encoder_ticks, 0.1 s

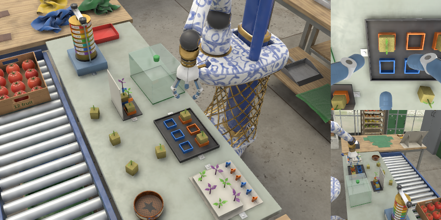R joints -45 18 -4 115 1 47 -20, 363 262 167, 0 -1 -100, 50 86 0, 61, tips 0 -39 147, 33 19 147, -33 19 147. Torso joints 544. Base. Camera 905 1181 1105, -31 -64 -70, -90 44 0
1537,2256,1997,3355,2063,2583,1818,61,0,-39,147,33,19,147,-33,19,147,544,0,0,2048

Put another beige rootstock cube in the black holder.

1544,2204,1997,3297,2056,2697,1817,61,0,-39,147,34,19,147,-34,19,147,544,0,0,2048
